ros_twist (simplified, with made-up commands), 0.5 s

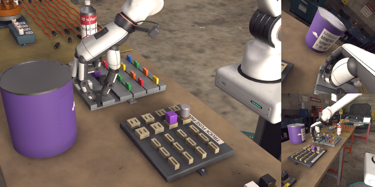R 682 -44 32, 4 -1 -100, 98 -19 4, 17, tips 22 48 176, 34 85 178, 9 86 177, -14 57 90, -30 56 81. Base. Camera 1001 733 532, -43 -74 -52, -87 50 2

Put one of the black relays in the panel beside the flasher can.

twist: {linear: {x: -0.015, y: 0.013, z: 0.073}, angular: {x: -0.02, y: 0.00, z: 0.03}}
gripper: {position: 0.002}
thumb: {thumb_x: 0.000, thumb_y: 0.004, thumb_z: -0.001}
index: {index_x: 0.000, index_y: -0.002, index_z: 0.000}
middle: {middle_x: -0.001, middle_y: -0.002, middle_z: -0.001}
ring: {ring_x: -0.001, ring_y: 0.002, ring_z: -0.013}
little: {little_x: 0.000, little_y: 0.004, little_z: -0.010}
cmd_vel: {linear: {x: 0.000, y: 0.000}, angular: {z: 0.000}}
